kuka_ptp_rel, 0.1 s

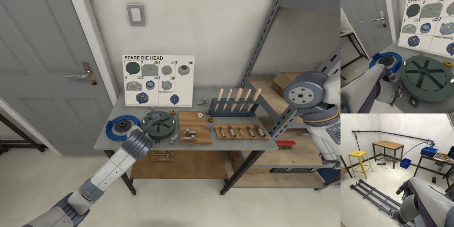R joints -20 132 10 124 -66 105 37, 310 -450 1055, 7 -49 -87, -98 -19 2, 27, tips 15 17 124, 15 76 125, 6 44 74, -10 40 66, -21 39 60. L joints 23 19 -42 127 -10 -107 98, 504 111 885, 37 -31 -88, -64 -77 0, 2, tips 15 -35 124, 16 -61 125, 7 -44 66, -10 -41 58, -21 -41 53. Torso joints 665. Base. Head 0 43. Camera 132 0 1381, 73 0 -68, 0 -100 0

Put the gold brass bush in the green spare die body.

R: GRIP(27.6)
L: PTP_REL {A1 2.74, A2 -2.26, A3 0.28, A4 -2.54, A5 -0.38, A6 -1.62, A7 -0.18}
L: GRIP(0.1)
